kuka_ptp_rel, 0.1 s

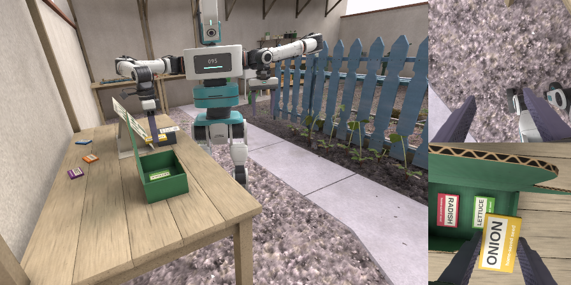R joints 98 39 -101 78 -83 86 -74, 547 -251 177, -1 0 -100, -93 -38 1, 55. L joints 114 62 -112 131 -82 83 -114, 338 241 192, 0 0 -100, 0 -100 0, 76. Torso joints 382. Base. Camera 1395 64 510, -91 -7 -40, -4 100 -8

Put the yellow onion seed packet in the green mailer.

R: PTP_REL {A1 -2.29, A2 -2.56, A3 -0.18, A4 -4.92, A5 -0.50, A6 -1.64, A7 -2.25}
R: GRIP(51.6)
